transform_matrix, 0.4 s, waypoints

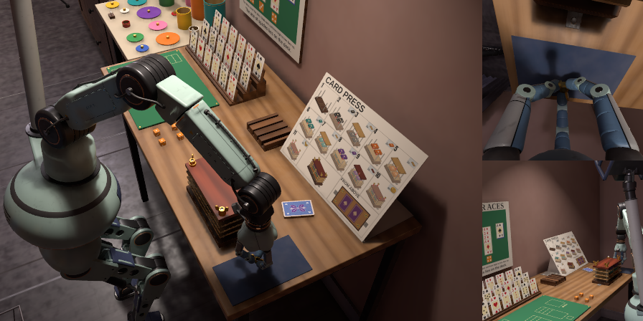R 285 -513 59, 0 0 -100, 93 -37 0, 10, tips 0 -11 146, 13 7 146, -12 6 146. Base. Camera -50 -1092 1079, 32 63 -71, 89 -45 0
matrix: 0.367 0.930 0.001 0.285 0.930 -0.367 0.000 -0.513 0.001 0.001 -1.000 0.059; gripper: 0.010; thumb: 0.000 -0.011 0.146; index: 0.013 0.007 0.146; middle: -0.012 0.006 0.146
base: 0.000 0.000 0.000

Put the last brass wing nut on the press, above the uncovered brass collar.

matrix: -0.209 0.978 0.003 0.296 0.978 0.209 0.008 -0.478 0.007 0.004 -1.000 0.096; gripper: 0.000; thumb: 0.000 -0.004 0.142; index: 0.001 0.000 0.140; middle: 0.000 0.002 0.140
